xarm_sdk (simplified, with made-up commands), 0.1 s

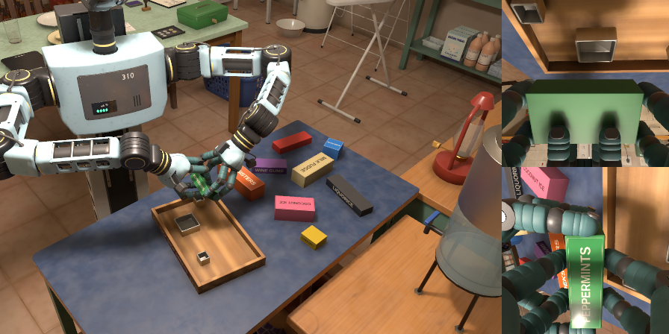R 463 112 138, 0 72 -70, 0 -70 -72, 20, tips 19 -18 130, 19 19 131, -19 19 131, -19 -18 130. L 463 125 132, 0 -71 -71, 100 0 0, 77, tips 19 46 131, 19 -47 131, -19 -47 132, -19 46 132. Base. Camera 1301 -234 913, -68 40 -62, 47 88 5
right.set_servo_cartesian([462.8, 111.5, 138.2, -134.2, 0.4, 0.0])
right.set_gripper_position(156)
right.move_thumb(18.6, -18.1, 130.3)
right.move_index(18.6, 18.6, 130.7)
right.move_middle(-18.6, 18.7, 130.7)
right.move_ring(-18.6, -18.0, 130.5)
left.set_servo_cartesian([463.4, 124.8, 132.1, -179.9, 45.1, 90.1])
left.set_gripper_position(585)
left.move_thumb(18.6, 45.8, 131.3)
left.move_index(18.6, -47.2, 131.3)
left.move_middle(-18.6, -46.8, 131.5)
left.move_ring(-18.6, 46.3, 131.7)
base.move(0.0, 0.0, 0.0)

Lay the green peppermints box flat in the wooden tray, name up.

right.set_servo_cartesian([463.5, 110.7, 138.2, -134.2, 0.3, 0.0])
right.set_gripper_position(42)
right.move_thumb(18.6, -7.3, 126.4)
right.move_index(18.6, 1.1, 123.6)
right.move_middle(-18.6, 0.7, 123.3)
right.move_ring(-18.6, -1.4, 123.4)
left.set_servo_cartesian([463.7, 137.4, 144.0, -179.9, 45.1, 90.0])
left.set_gripper_position(615)
left.move_thumb(18.6, 48.9, 131.3)
left.move_index(18.6, -50.2, 131.3)
left.move_middle(-18.6, -49.8, 131.5)
left.move_ring(-18.6, 49.4, 131.7)
base.move(0.0, 0.1, 0.0)
